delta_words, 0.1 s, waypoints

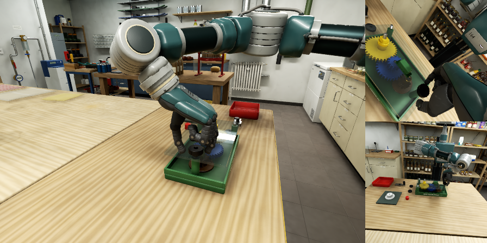R 24 200 348, 0 100 0, 100 0 -2, 24, tips 16 21 124, 15 75 125, 7 44 69, -10 41 63, -22 40 56. Base. Camera 290, 0 37 93, 100 1 0

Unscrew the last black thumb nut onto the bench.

R right 1 near 1 cw 29 open 1t500499500i501499500m500500504r500500502l500500502 B500500500
